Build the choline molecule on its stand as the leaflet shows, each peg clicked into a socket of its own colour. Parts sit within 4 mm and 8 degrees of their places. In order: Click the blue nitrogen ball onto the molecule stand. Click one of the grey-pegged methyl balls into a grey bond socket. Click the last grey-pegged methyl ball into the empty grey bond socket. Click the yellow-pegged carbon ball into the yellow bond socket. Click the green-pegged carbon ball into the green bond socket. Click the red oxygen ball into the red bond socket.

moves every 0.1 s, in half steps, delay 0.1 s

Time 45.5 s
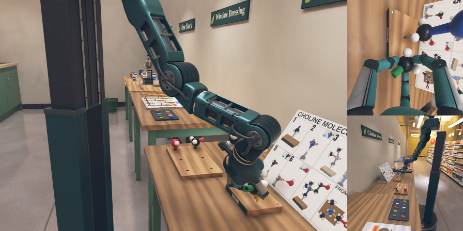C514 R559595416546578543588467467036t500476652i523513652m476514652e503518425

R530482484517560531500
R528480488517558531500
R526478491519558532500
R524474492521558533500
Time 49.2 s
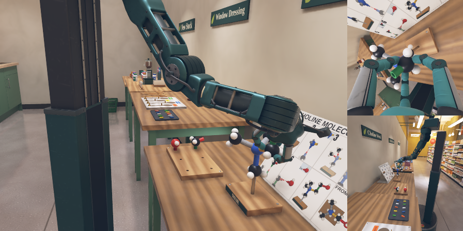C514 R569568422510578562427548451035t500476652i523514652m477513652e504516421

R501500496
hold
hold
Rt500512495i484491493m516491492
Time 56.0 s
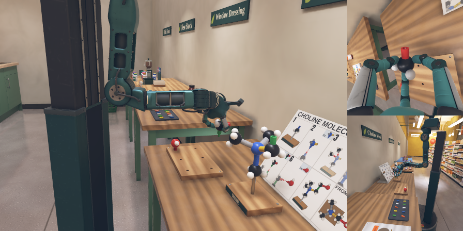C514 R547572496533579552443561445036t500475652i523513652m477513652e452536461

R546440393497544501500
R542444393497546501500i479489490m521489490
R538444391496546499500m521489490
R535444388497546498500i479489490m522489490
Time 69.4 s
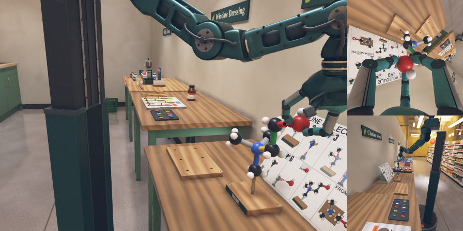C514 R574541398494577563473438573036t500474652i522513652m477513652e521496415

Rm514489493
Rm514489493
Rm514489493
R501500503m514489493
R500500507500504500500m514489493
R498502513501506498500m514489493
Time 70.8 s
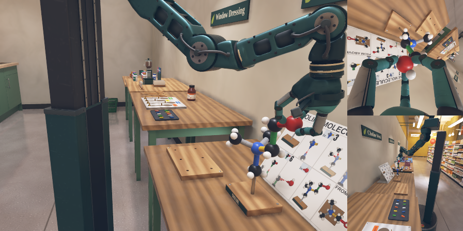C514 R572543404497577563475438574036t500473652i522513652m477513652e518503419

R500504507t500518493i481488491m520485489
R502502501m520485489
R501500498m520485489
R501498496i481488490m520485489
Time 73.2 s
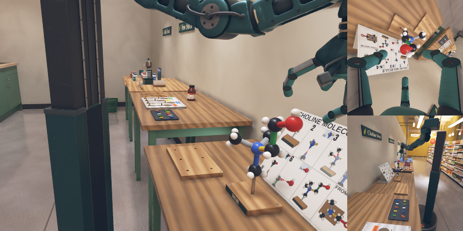C514 R574523388496577564475437574089t500447652i546527652m454526653e523482407

hold
R500500500
hold
hold
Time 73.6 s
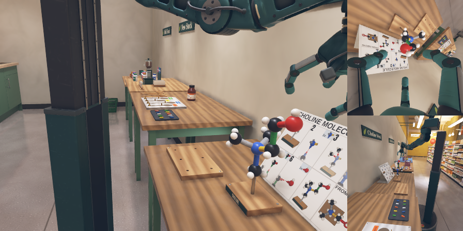C514 R574523387496577564475437574090t500447652i546527652m454526653e523481406

hold
hold
hold
hold
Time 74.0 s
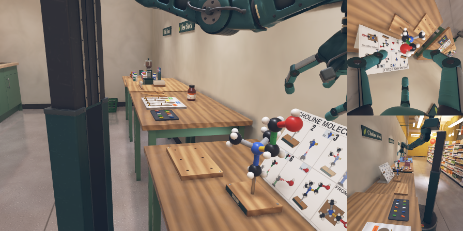C514 R574523387496577564475437574090t500447652i546527652m454526653e523481406

hold
hold
hold
hold
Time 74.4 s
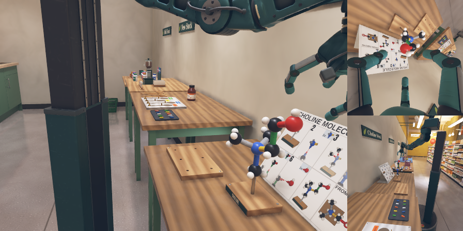C514 R574523387496577564475437574090t500447652i546527652m454526653e523481406

done
